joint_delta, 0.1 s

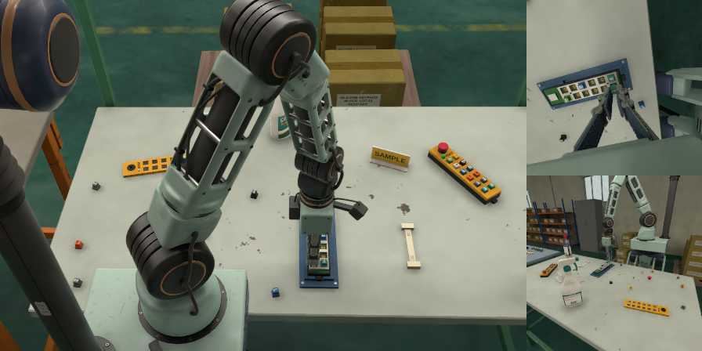R joints 60 25 13 139 -17 18 -121, 237 -229 65, 0 1 -100, -100 1 0, 11. Torso joints 321. Base. Camera -488 -180 1085, 68 4 -73, 3 -100 -3

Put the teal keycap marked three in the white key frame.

R486507488501490488512497 B500500500
